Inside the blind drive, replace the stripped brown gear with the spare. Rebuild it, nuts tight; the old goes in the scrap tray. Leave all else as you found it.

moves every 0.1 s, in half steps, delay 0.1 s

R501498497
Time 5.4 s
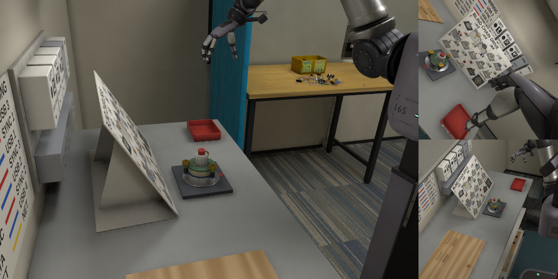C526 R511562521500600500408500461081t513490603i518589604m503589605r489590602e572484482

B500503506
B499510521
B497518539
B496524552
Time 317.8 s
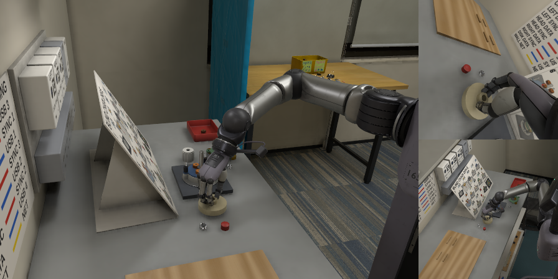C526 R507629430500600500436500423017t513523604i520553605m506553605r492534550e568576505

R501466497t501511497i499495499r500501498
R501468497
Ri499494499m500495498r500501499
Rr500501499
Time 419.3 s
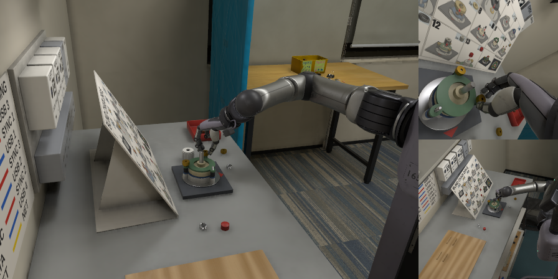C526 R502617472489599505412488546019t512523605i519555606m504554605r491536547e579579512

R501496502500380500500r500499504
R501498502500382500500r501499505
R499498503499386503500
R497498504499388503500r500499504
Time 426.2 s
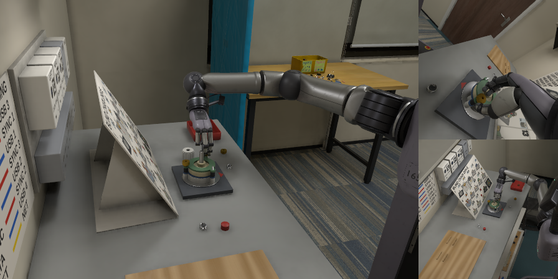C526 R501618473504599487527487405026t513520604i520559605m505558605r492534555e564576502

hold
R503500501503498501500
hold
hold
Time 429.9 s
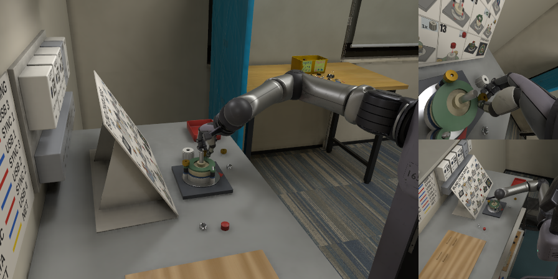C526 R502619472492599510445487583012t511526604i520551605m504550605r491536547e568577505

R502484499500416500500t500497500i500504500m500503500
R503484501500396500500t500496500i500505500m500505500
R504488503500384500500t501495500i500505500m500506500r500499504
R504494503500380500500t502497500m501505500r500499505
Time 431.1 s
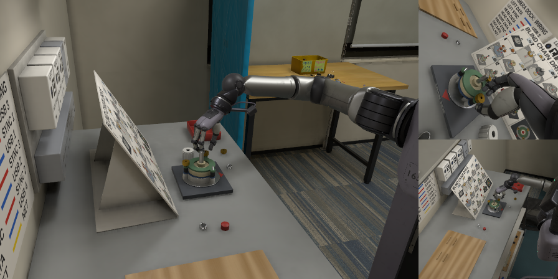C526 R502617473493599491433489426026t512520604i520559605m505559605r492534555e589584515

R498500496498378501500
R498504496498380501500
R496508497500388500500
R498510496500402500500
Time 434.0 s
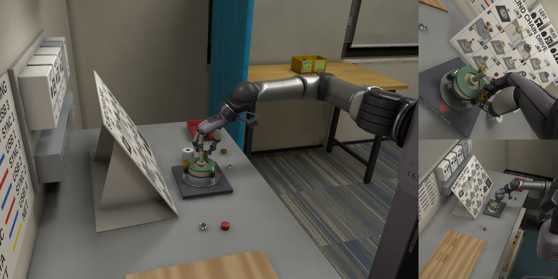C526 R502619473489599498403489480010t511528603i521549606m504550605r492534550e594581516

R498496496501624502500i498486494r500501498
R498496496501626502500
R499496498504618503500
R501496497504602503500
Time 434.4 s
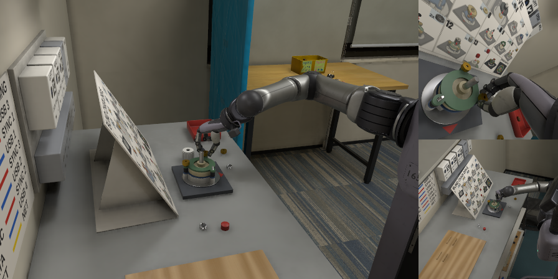C526 R502619473490599505414489549009t511527604i522548605m504550605r492535548e581579512

R501496497503574501500r500501499
R501496497503542501500
hold
hold
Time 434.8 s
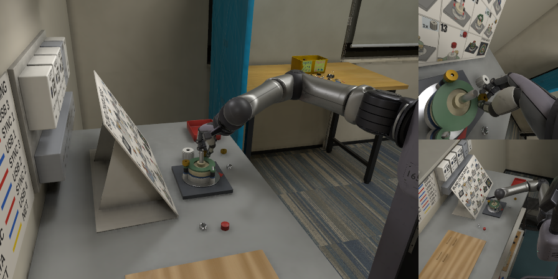C526 R502619473493599510447488584009t511527604i522548605m504550605r492536547e568577505

Rt506515495i496489496m500494498
R501496497500500500500
Rt503508498i497494498m500497499
R501498497500498500500t499500500i500499500m500500499
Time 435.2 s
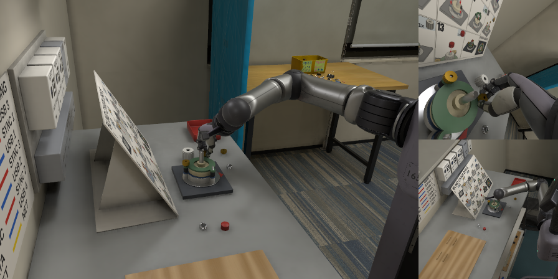C526 R502619472493599511449487585010t512527604i522548606m504550605r492536546e567577505

R502494499500484500500t499499500i501501500m500501500
R502490499500458500500t500498499i501502499m500502499
R503486501500428500500t500497499i500503499m500503499
R503484501500404500500t501494500i500509499m500507499r500499502
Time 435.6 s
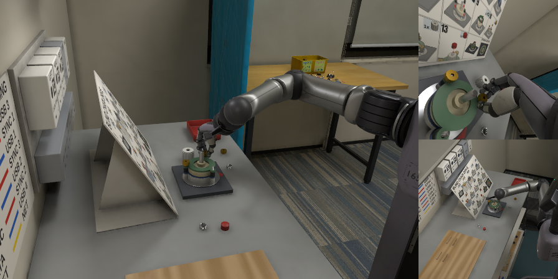C526 R501619472493599510441488580014t511525604i522550606m504552605r492536546e569577506

R504488500500388500500t501494501i499508500m500506500r500499504
R503492501500382500500t501497501i498506500m501504501r500499504
R503496501500380500500r500499505
R501498502498380501500t501501500r500499505
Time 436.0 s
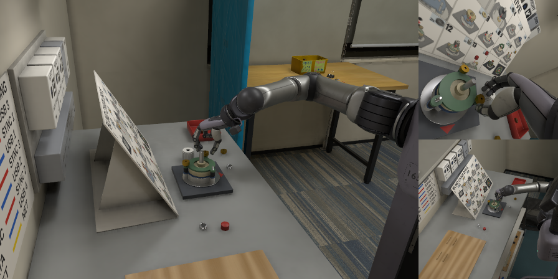C526 R502617472489599504406489531027t512519604i521558605m505558605r492535550e585581514

R499498503498380501500
R497496504497382504500r500500503
R497496504496384502500
R496498502496384502500
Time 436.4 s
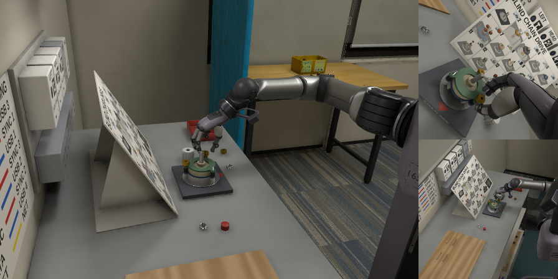C526 R502617473490599496408489462026t512520604i520559605m505559605r492534555e594582516

R497498499498380501500
R498498496499378503500
R498498496499378503500
R498502496498378501500
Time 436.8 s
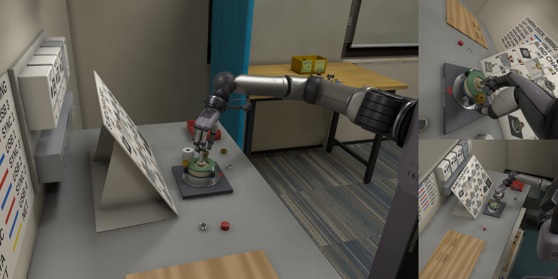C526 R502617473495599490454489412026t512520604i520559605m505559605r492534556e584583513

R496506497498384501500
R496510497500396500500
R498510496500420500500
R501506497500454500500
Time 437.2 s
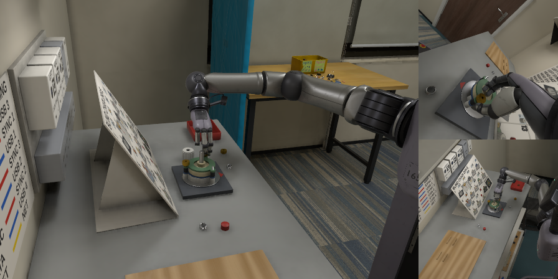C526 R501618473503599487522487403026t512520604i520559605m505558605r492534556e565577504

R502502499500480500500
hold
hold
hold
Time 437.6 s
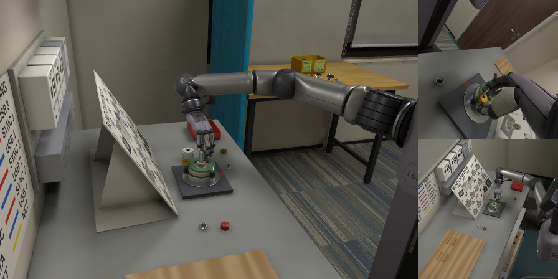C526 R501619473505599488541487410026t512520604i520559605m505558605r492534556e560574499

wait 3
R504500498
hold
hold
R502498499
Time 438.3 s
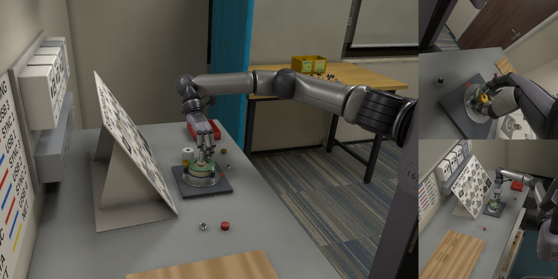C526 R501619473505599488541487410026t512520604i520559605m505558605r492534556e560575499

hold
Rt500503500i500498500m500497500
Rt500504500i500496500m500495500
R502498499501502502500t500504500m500495500
R502498499501504502500t500504500i500496500m500495500
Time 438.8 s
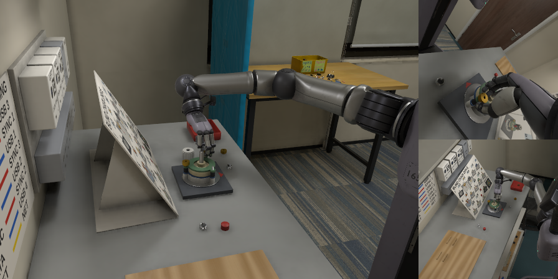C526 R501619473505599488541487410021t513523604i520556605m505555605r492534556e560575499

Rt500503500i500496500m500495500
R501496497500504500500t500503500i500496500m500499499
R501498497500506500500t500501500i500496500m500500499
R502498499500522500500i499500500m500498499
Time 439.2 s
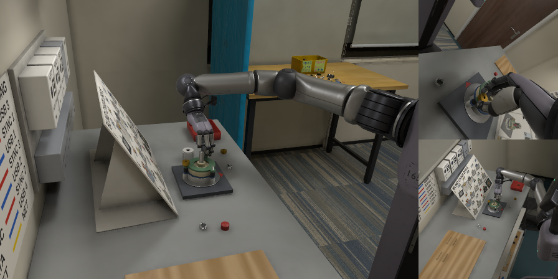C526 R501619473505599489539488409015t513525604i520552605m505553605r492534556e561575499

R502498499500542500500t501508498i499498499m500494499r500500499
R503498501500574500500t501515495i498494498m499492497r500500497
R503500501500598500500m499492497
R504498500500614500500t502515495i499492497m499492496
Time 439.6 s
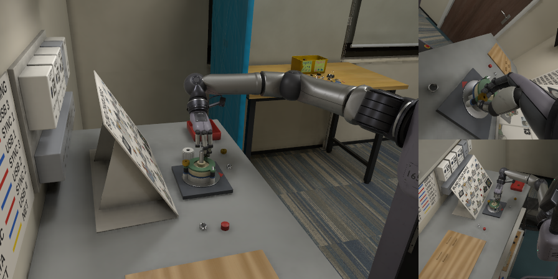C526 R501619473501599488511488401012t512527604i520552605m505551605r492534554e566577504

R504498498500620500500t502516495i499491497m500491496r500500498
R504498498498624501500t502518494i499490497m500490496r500500498
R504498498499624503500t503519493m500490496r500500498
R504498496499618503500r500500498
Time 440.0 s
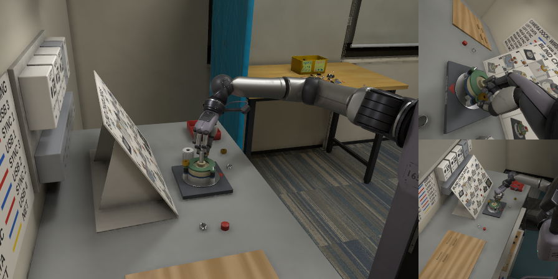C526 R502619473494599491443489418011t512528604i520552605m505551605r492534551e585584513

R504498496499612503500i498490496m499489495r500500498
R502498495498608501500e518486504
R502498495500608500500t503518493r500501498
R500498496501612502500
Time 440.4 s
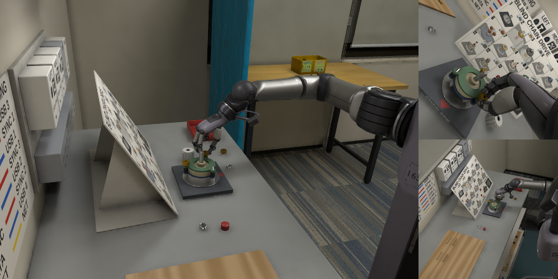C526 R502619473489599496405489471011t512528604i520552605m505551605r492534549e595581516

R500498496501618502500
R498498496502622504500
R498498496501624502500r500501499
R498496496503616501500
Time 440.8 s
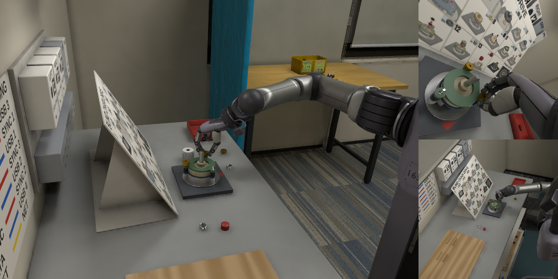C526 R502619473489599504408489539011t513528604i520552605m505550605r492535548e586580514

R498496496503600501500
R499496498504576500500
R499496498504544500500
hold
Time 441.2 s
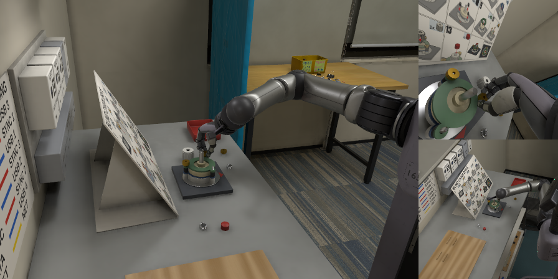C526 R502619472493599509443488581011t512527604i520551605m505550605r492536547e570577507

hold
hold
Rt502516495i499492498m500492497
R502496499500494500500t501506498i499497499m500497499
R502492499500472500500t500499500i500501500m500501500
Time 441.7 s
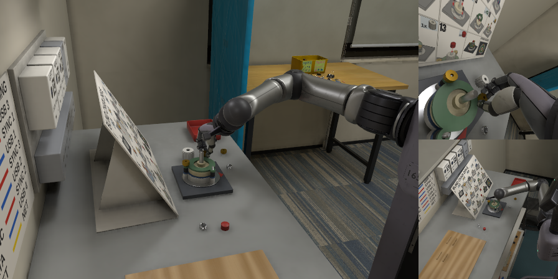C526 R502619472493599511446487584011t512527604i520551605m505550605r492536547e568577505

R503488501500444500500t500498500i500502500m500502500
R503484501500414500500t500497500i500503500m500503500
R503484501500394500500t500497500i500504500m500504500
R503490501500384500500t500496500i500504500m500506500r500499503
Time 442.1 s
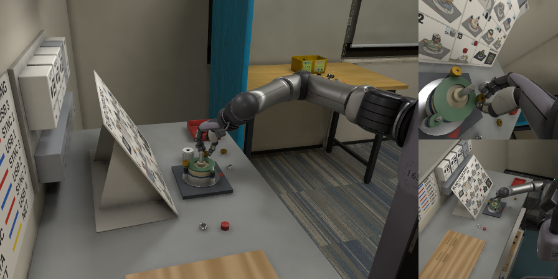C526 R502618473491599507421488560017t512524604i520554605m505553605r492536547e575578510

R503494501500380500500i500503500r500498505
R503498501500382500500i500502500m501504500r500498506
R501498502499384503500r500499505
R499498503496386502500i500501500
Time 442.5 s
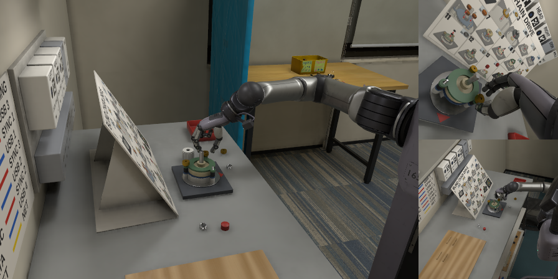C526 R502617473489599500401489494025t512520604i520558605m505558605r492534552e591582516

R499498503496386502500r500500502
R496496502498384501500
R497498499498380501500
R496498497498378501500
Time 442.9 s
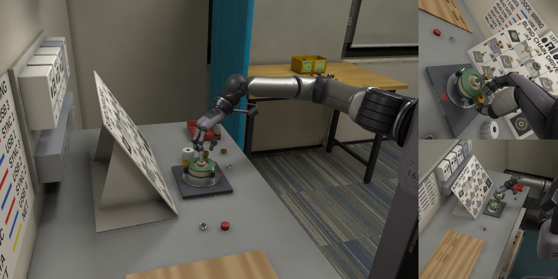C526 R502617473492599492426489433026t512520604i520558605m505559605r492534555e592583516

R498498496498378501500
R498500496499378503500
R498504496499380503500
R496508497498390501500
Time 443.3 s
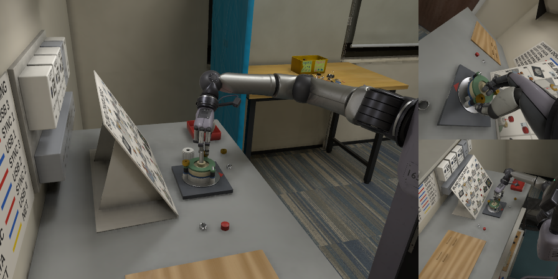C526 R502617473499599488489488401026t512520604i520558605m505559605r492534555e577581511

R496510497498404501500
R499508498500434500500
R501504497500464500500
hold
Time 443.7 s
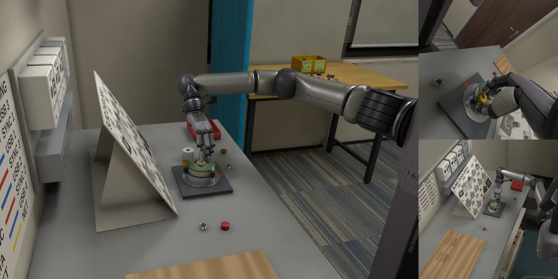C526 R501619473505599488540487409026t512520604i520558605m505559605r492534555e561575500

hold
hold
R502500499t500502500i500499500m500497500
R502500499503502501500t500505500i500496500m500495500
R502500499503504501500m500495500
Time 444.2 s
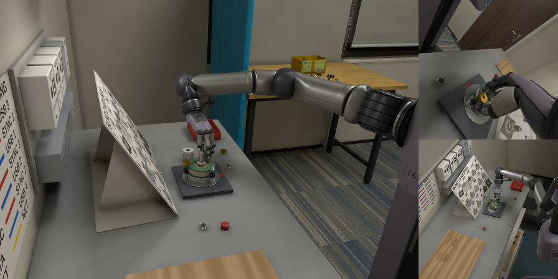C526 R501619473506599488543487411024t512521604i520558605m505558605r492534555e559574498

Rt500504500i500496500m500494500
R502498499500504500500t500504500i500496500m500494500
R502498499500506500500t500504500i500496500m500494500
R502498499500524500500t500499500i500496500m500499499
